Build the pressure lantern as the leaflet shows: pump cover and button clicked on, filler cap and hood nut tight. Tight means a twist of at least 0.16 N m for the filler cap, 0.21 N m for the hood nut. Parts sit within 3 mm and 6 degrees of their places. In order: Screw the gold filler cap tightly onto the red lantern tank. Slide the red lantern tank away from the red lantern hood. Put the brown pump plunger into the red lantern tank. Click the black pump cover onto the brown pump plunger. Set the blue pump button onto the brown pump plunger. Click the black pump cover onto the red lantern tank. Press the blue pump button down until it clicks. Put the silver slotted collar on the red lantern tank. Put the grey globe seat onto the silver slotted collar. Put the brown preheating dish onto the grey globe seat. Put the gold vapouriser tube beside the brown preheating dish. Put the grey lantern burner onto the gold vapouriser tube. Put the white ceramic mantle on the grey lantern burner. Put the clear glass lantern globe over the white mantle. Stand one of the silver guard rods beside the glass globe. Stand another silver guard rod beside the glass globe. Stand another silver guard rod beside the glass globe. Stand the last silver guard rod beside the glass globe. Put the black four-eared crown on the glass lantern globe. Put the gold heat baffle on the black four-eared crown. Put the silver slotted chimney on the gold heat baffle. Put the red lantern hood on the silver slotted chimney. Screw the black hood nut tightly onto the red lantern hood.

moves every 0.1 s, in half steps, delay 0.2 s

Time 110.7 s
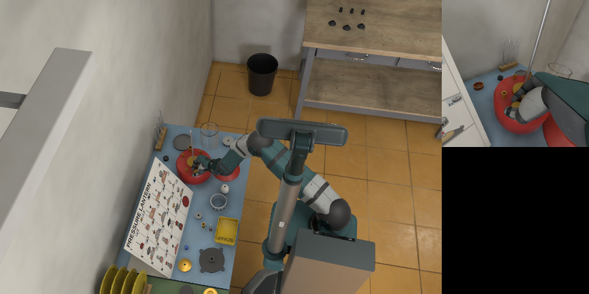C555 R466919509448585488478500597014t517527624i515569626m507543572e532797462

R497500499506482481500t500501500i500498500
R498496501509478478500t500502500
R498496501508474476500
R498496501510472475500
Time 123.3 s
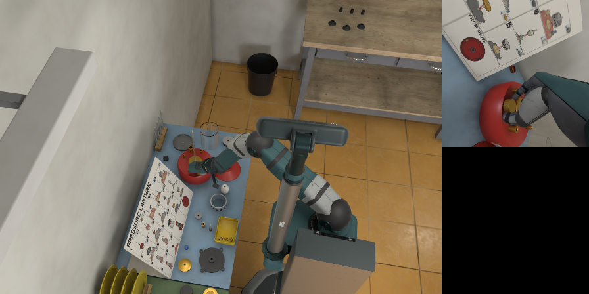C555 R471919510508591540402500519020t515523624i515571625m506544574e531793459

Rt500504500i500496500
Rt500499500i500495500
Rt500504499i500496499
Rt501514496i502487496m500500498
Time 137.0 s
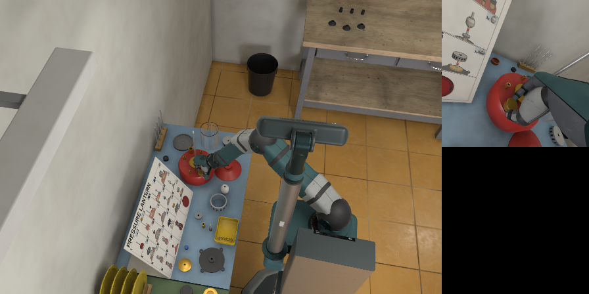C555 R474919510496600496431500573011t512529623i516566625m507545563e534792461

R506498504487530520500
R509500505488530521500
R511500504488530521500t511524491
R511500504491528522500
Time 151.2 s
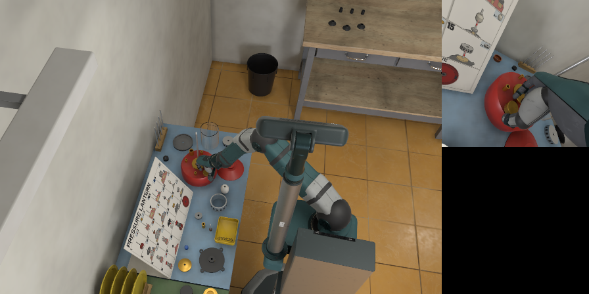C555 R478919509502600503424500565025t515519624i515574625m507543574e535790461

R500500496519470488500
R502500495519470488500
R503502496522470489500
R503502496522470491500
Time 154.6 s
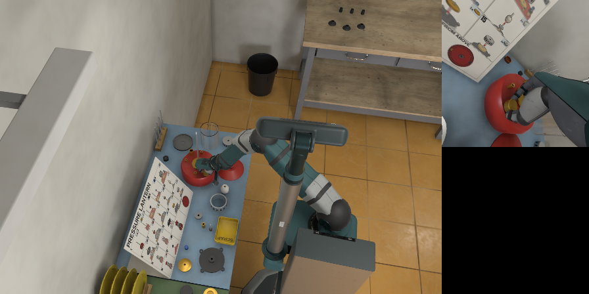C555 R479919509509598515412500548011t511528624i517564625m507543564e534790461

R504496503493510504500
Rt512526491
hold
R504496503501502502500t513526491m500501499
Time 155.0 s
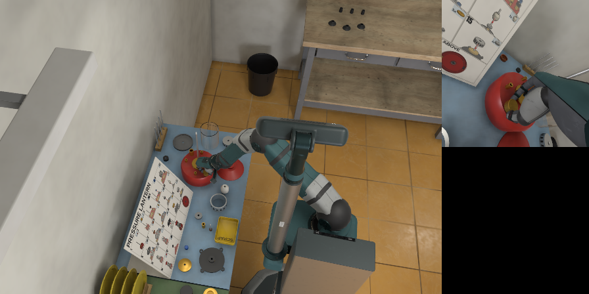C555 R479919509507599508417501557011t509528624i517564625m507544563e534790461

hold
Rt514527490
hold
hold
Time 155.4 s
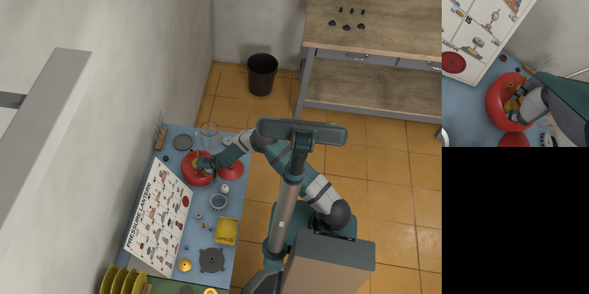C555 R479919509506599509418500557012t510528624i518564626m507545562e535790461

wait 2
Rt504514496i500487496
R502494504t499500500i500499500
Rt500498500i500502500
R504494503500500500500t501497500i501504500
R503498501502498499500t501492500i500509500m500499503
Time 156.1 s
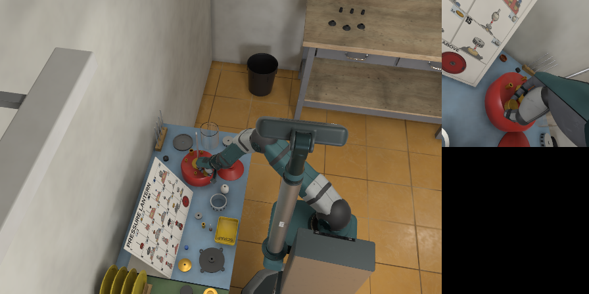C555 R479919509506599509418500557013t515527624i517565626m507545562e535790461

R502502499504494498500t500492499i499510499m500499506
R501504497506488495500t500495500i498506500
R501502497510482493500i498501500m500500506
R500502496516476492500t500501500m500500506
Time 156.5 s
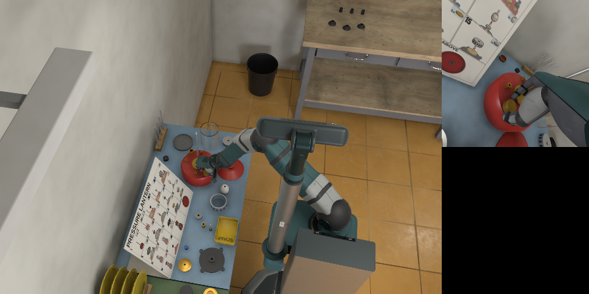C555 R479919509506599510417500555024t516520625i517573626m507544565e535790461

R500500496518474491500
R500500496520472490500m499499503
R500500496521472492500
R499502494519476493500m500500501
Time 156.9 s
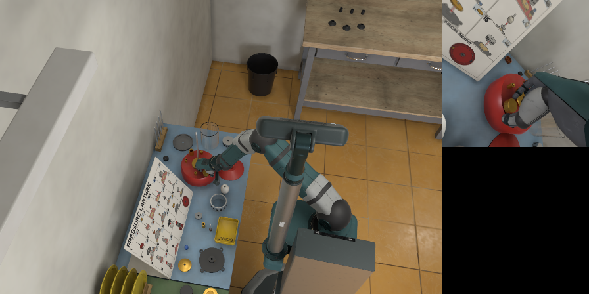C555 R479919509510597521409500542025t516519624i515574626m507544572e534790460

R500502496518480496500
R501500497514486497500
R501500497508492498500
R501500497504496498500
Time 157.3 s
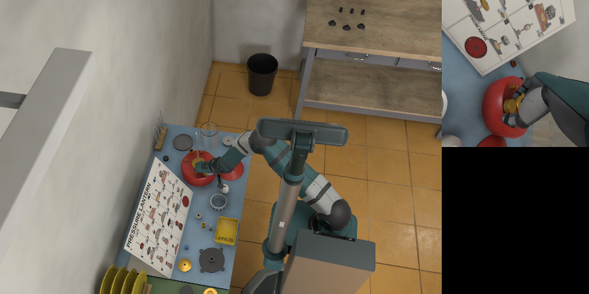C555 R479919509510593536403500526025t516519624i515574626m506544574e533790460

R500500500
hold
hold
Rt500505500i500494500
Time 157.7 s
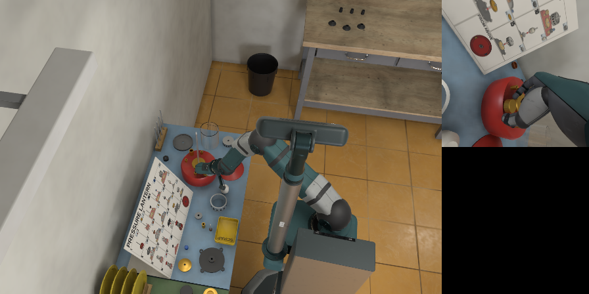C555 R479919509509591540402500521025t516519624i515574626m507544574e533790459

hold
Ri500494500
Rt500504500i500494500
Ri500494500
Rt499504500i500494500
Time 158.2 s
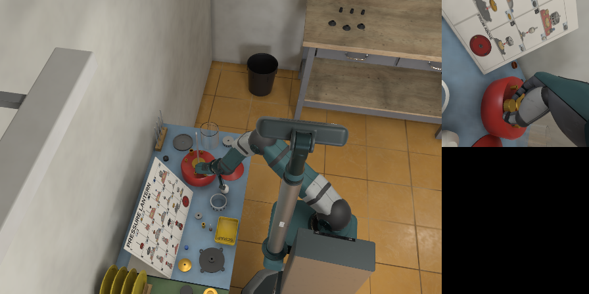C555 R479919509509591540402500522018t516523624i515569626m507544574e533790459

Rt500504500i500499499
Rt500508498i501489497m500500499
Rt501517495i503479493m500500497
Rt502525491i505472489
Rm500500497
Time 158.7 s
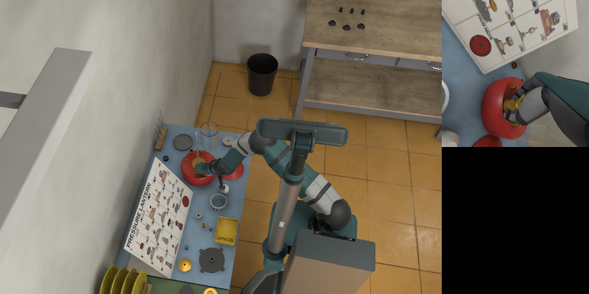C555 R479919509509591540402500522013t515527624i515565626m507544574e533790459

R502500499498502501500t502525491i505473489m500500497
R500498500494506501500m500500497
R501498502490512503500t502524492m500500497
R502498504487516504500
R502496504483522506500m500500497
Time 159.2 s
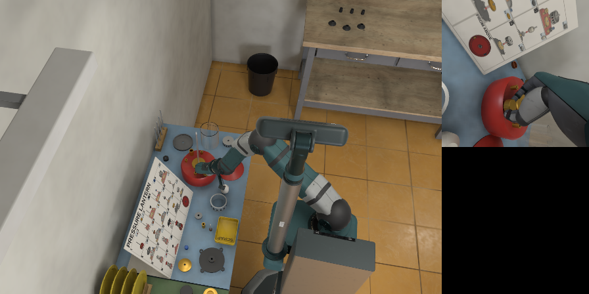C555 R479919509509592538403500523012t515527624i515564626m507544569e533790460

R502496504479526508500
R503496505479528508500t505524492m500500497
R503496505480528510500
R503496505482526509500t507524492m500501498
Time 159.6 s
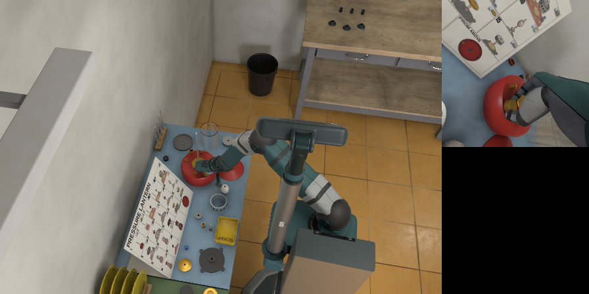C555 R479919509510596525407500537012t513528624i516564626m507544566e534790460

R504496504487522509500
R504496504490516507500t510525492m500501499
R504496503494512505500
hold
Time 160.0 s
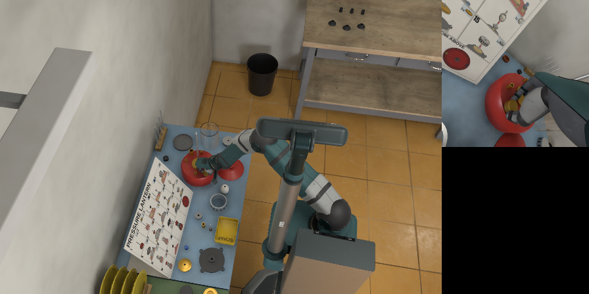C555 R479919509508599512415500553012t510528624i516564626m507545564e534790461

Rt511525492i503474490
hold
hold
R506496504498504501500
R506496504497508504500
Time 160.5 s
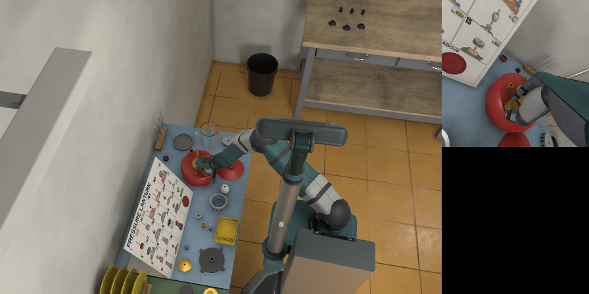C555 R479919509506599509418500557012t514527624i516563626m507545563e534790461

R504496504494514505500
R507496505491520509500
R507496505487526511500t508525491
R508498507485530514500
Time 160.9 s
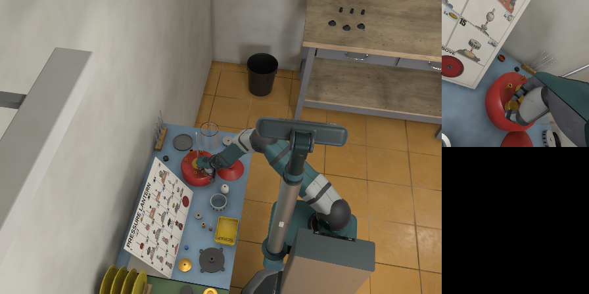C555 R479919509504600505421500562012t514527624i516563626m507545563e535790461

R509498505486532516500
R509498505486532518500t510526491
R510496506486530518500t504525491i504475489
R511498504488530517500t495513495i503481491
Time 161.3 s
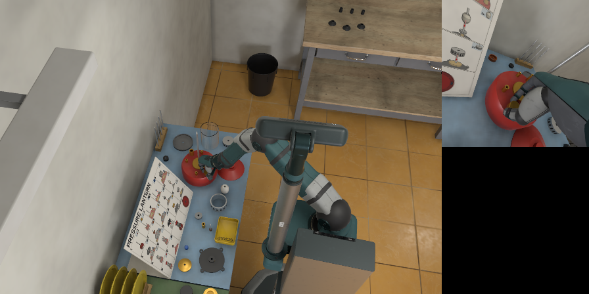C555 R479919509494600495435500576004t521533623i516559625m507545563e535791462

R512500501489530519500
R511500499489530519500t495509497
R511500499490528521500t493491505i498509503m499498511
R511502499491528522500t492493505
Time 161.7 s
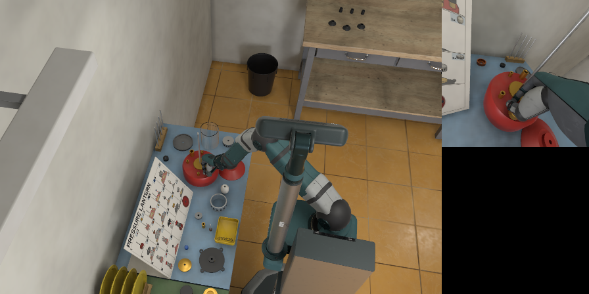C555 R479919510479597489453499588000t523545619i518552623m507545563e536791463

R511504499491528522500t493495504
R510506497491526522500t494498503
R509506496493522521500t494499502
R509506496495518521500t494500501i500498500
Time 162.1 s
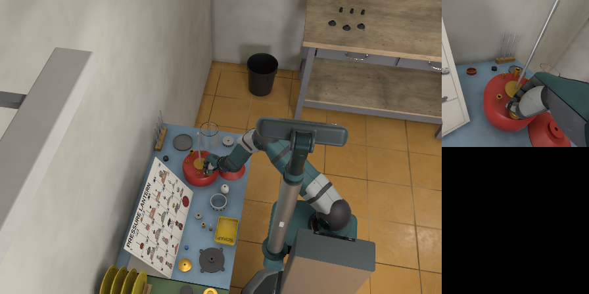C555 R479918510462592489471500596000t521543623i516560626m506543574e537791464

R507506496496514515500t495507497i502487496m500500499
R505506497498508510500t497516492i504478491m500500497
Rt498521489i505474488
Ri503477489m500500497
